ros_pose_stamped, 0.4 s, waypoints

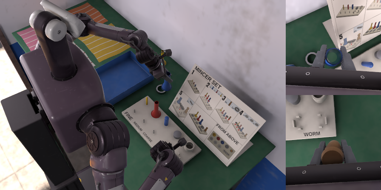R 316 -250 133, 34 4 -94, 11 -99 0, 32. L 538 93 213, 52 -26 -82, -45 -89 0, 28. Base. Camera -35 -602 1267, 31 51 -80, 85 -53 -1
right_pose: {position: {x: 0.3156, y: -0.2502, z: 0.1326}, orientation: {x: -0.984, y: -0.052, z: -0.171, w: 0.010}}
right_gripper: {position: 0.0321}
left_pose: {position: {x: 0.5380, y: 0.0933, z: 0.2125}, orientation: {x: 0.927, y: -0.221, z: 0.294, w: 0.068}}
left_gripper: {position: 0.0279}
base: {forward: 0.0000, left: 0.0000, turn_left: 0.000}

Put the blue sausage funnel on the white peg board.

right_pose: {position: {x: 0.3155, y: -0.2509, z: 0.1326}, orientation: {x: -0.984, y: -0.053, z: -0.171, w: 0.010}}
right_gripper: {position: 0.0264}
left_pose: {position: {x: 0.4689, y: -0.0042, z: 0.2147}, orientation: {x: 0.948, y: -0.106, z: 0.298, w: 0.033}}
left_gripper: {position: 0.0231}
